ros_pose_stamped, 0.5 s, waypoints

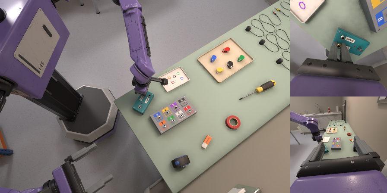R 443 -339 267, 71 70 -11, 71 -70 12, 94. L 502 -5 49, 0 0 -100, -10 -99 0, 14. Camera 580 -318 820, -8 35 -93, 98 19 -1
right_pose: {position: {x: 0.4428, y: -0.3395, z: 0.2672}, orientation: {x: -0.673, y: -0.322, z: -0.630, w: 0.216}}
right_gripper: {position: 0.0940}
left_pose: {position: {x: 0.5018, y: -0.0047, z: 0.0489}, orientation: {x: 0.999, y: -0.051, z: 0.000, w: 0.000}}
left_gripper: {position: 0.0144}

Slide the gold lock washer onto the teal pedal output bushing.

right_pose: {position: {x: 0.4427, y: -0.3394, z: 0.2673}, orientation: {x: -0.673, y: -0.322, z: -0.630, w: 0.216}}
left_pose: {position: {x: 0.5021, y: -0.0040, z: 0.0438}, orientation: {x: 0.999, y: -0.051, z: 0.001, w: 0.000}}
left_gripper: {position: 0.0132}
